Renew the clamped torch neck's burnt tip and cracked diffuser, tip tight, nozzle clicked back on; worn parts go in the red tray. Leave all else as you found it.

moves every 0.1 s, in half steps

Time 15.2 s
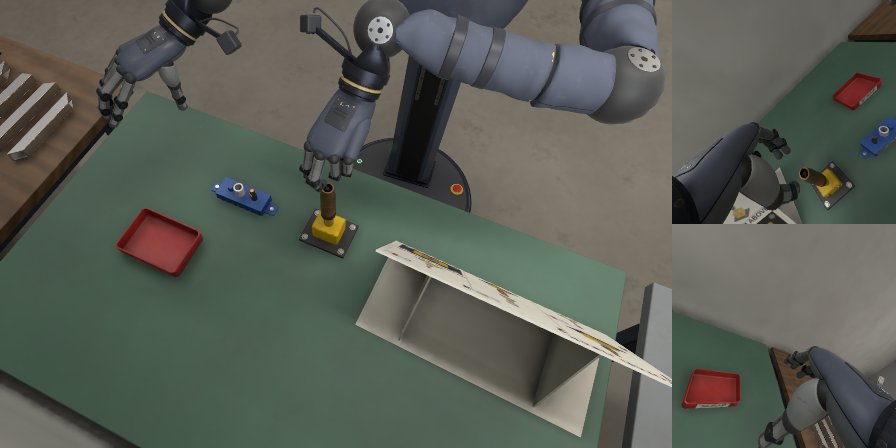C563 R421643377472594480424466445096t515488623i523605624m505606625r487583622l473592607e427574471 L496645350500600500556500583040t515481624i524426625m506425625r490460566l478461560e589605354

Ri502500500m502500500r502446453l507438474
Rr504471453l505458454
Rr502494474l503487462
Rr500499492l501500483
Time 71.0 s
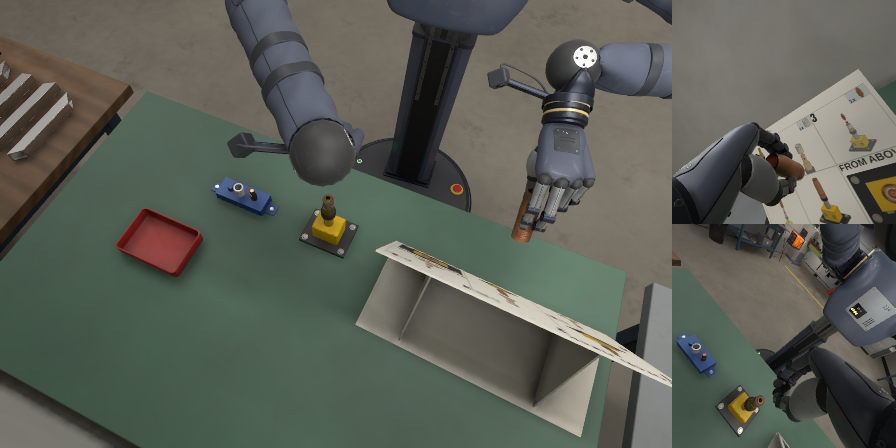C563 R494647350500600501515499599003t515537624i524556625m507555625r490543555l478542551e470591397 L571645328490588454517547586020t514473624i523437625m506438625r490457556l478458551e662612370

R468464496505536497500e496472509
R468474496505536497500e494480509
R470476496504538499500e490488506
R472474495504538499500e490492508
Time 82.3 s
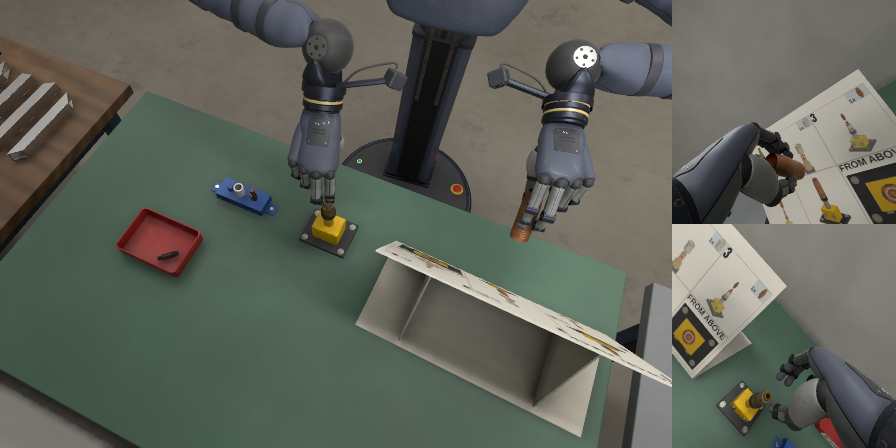C563 R495658350500600500484500401029t515525624i524569625m506569625r490540566l479539560e435606424 L571645328490588454517547586020t514472623i525437625m506438625r490457556l478458551e662612370

hold
R500500500
hold
hold
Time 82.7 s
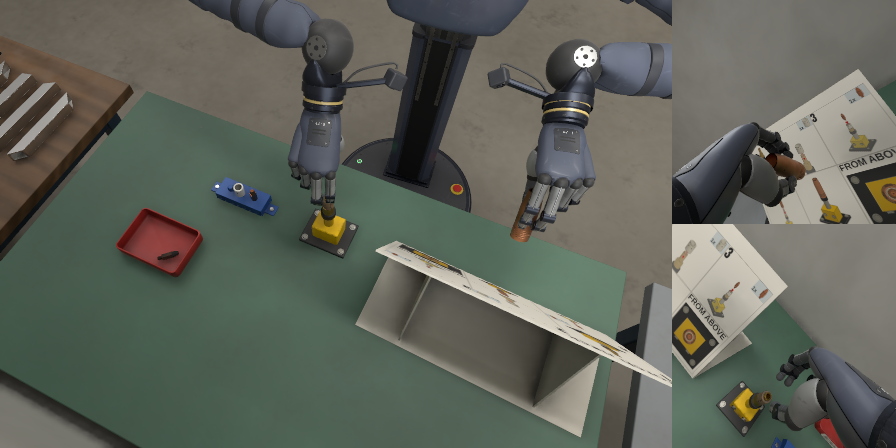C563 R496658350500600500484500401029t515525624i524569625m506569625r490540566l479539560e435606424 L571645328490588454517547586020t514472623i525437625m506438625r490457556l478458551e662612370

hold
R501520502e501504498
R502538501e501512496
R502544501e503518497
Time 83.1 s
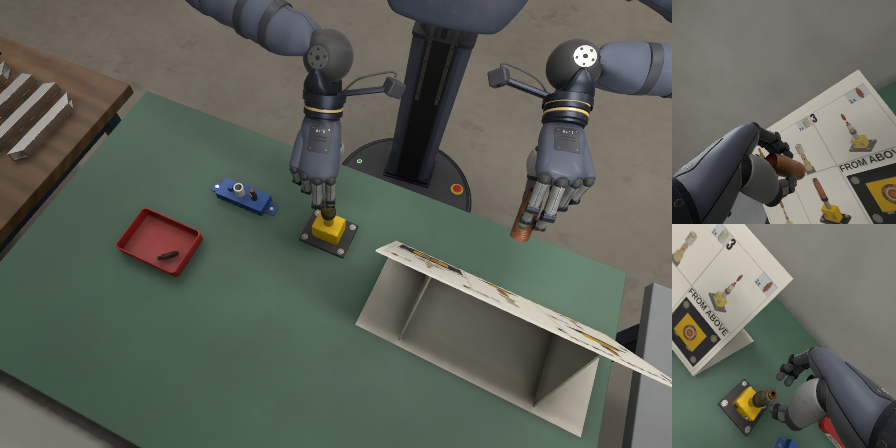C563 R496664350500600500484500401029t515525624i524569625m506569625r490540566l479539560e435607424 L571645328490588454517547586020t514472623i525437625m506438625r490457556l478458551e662611370

R502544501
R500536500
R500526500
R499514502
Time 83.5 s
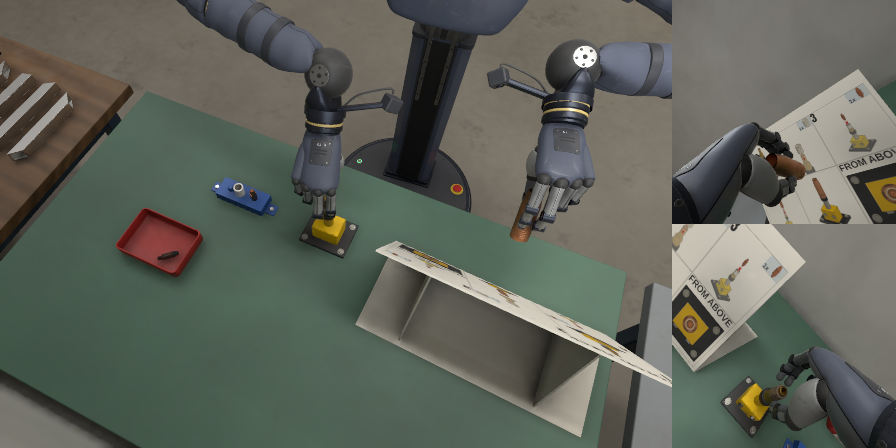C563 R496671350500600500484500401029t515525624i524569625m506569625r490540566l479539560e436611424 L571645328490588454517547586020t514472623i525437625m506438625r490457556l478458551e662612370

hold
hold
R500500500t500504500i500495500m500496500
Rt500505500m500495500
Ri500494500m500495500
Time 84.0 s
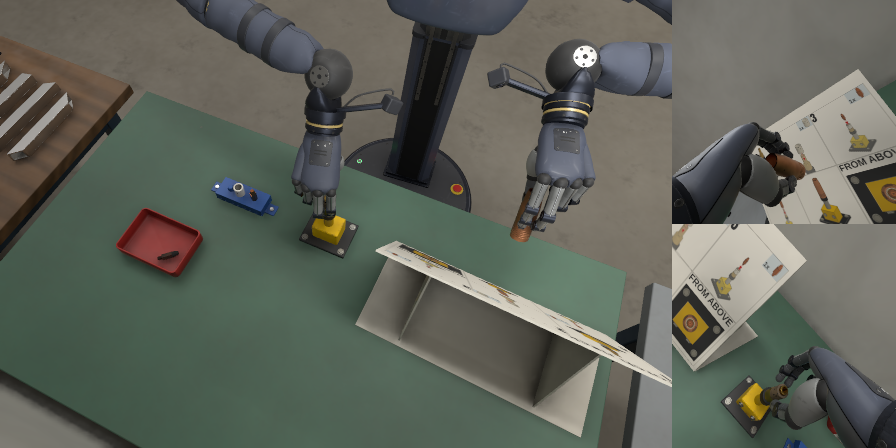C563 R496671350500600500484500401023t515527624i524566626m506566625r490540566l479539560e436612424 L571645328490588454517547586020t514472623i525437625m506438625r490457556l478458551e662612370

Rt500504500i500494500m500495500
Rt500503500i500494500m500495500
Rt500503500i500494500m500495500
Rt500499500i500499500m500495500
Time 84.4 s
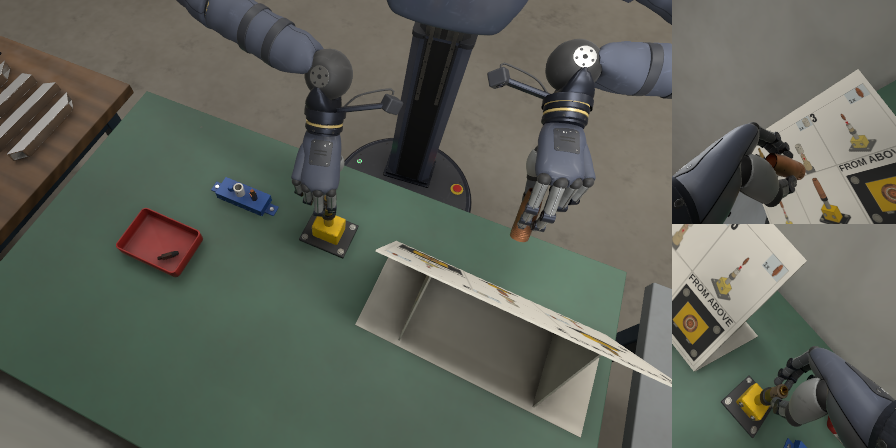C563 R496671350500600500484500401015t515530625i524560626m506560626r490540566l479539560e436612424 L571645328490588454517547586020t514472623i525437625m506438625r490457556l478458551e662612370

Rt500502499i499497499m500499499
Rt500508498i499495498m500498498r500500499l500500499
Rt501511497i499494498m500497498r500500497l501500497
hold
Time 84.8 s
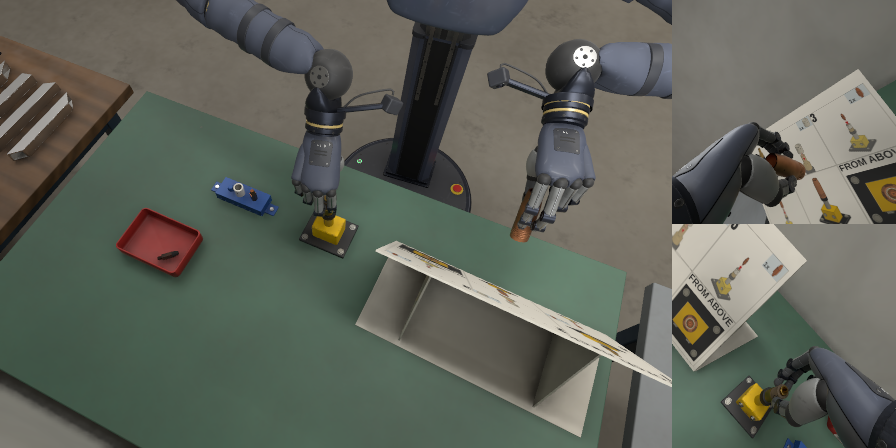C563 R496671350500600500484500401013t515531624i524559626m506560625r490540565l479539558e436612424 L571645328490588454517547586020t514472623i525437625m506438625r490457556l478458551e662612370

Rr500500497l501500497
Rm500496498r500500497l500500497
hold
Rm500495498r500500497l500500498
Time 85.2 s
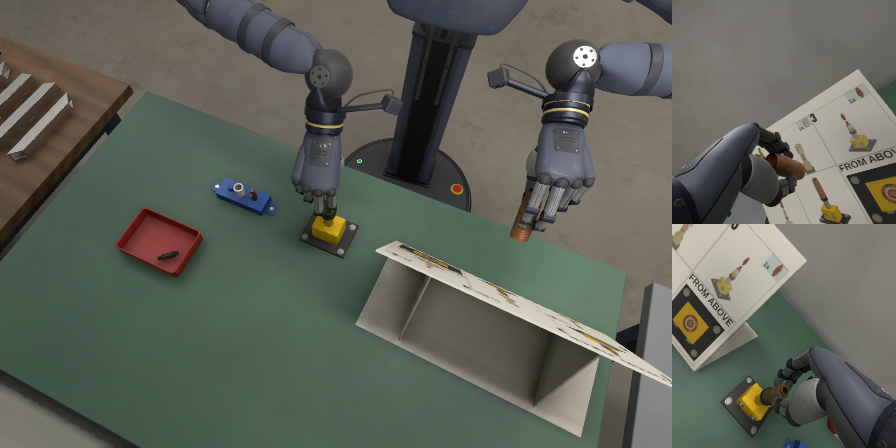C563 R496671350500600500484500401012t515531624i524559626m506560625r490540561l479539555e436612424 L571645328490588454517547586020t514472623i525437625m506438625r490457556l478458551e662612370

R499496502i498494498l500501498
R499472502t501510497r500501497
R498444499l500501498
R492424500498502499500t501511497i499493498r500501498
